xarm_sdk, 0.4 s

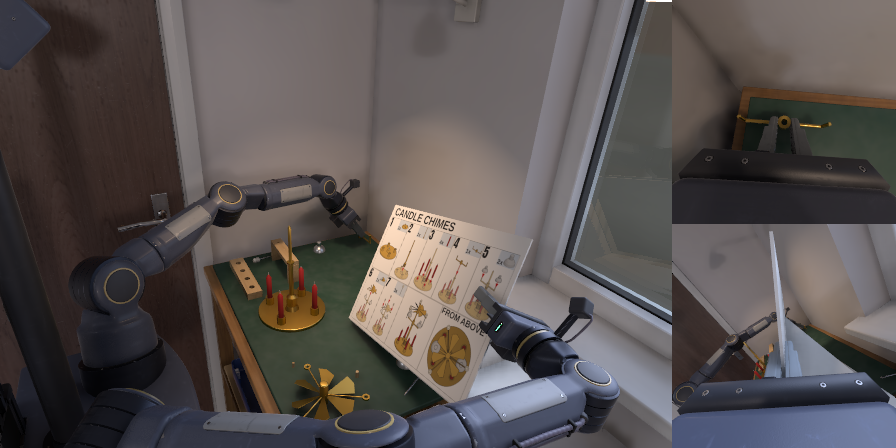R 646 -216 274, 18 98 1, 86 -16 -49, 3. L 783 455 55, 60 0 -80, 0 -100 0, 17. Base. Camera 133 -667 717, 40 80 -44, 90 -44 2
right.set_servo_cartesian([646.2, -216.1, 274.3, -89.1, -60.7, -11.2])
right.set_gripper_position(22)
left.set_servo_cartesian([782.5, 455.0, 55.1, -179.9, -37.0, 0.0])
left.set_gripper_position(133)
base.move(0.0, 0.0, 0.0)

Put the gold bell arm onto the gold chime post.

right.set_servo_cartesian([646.0, -216.4, 275.2, -87.6, -60.5, -12.5])
right.set_gripper_position(0)
left.set_servo_cartesian([735.4, 421.1, 110.0, -179.9, -37.2, 0.0])
left.set_gripper_position(74)
base.move(-0.1, -0.2, 0.0)
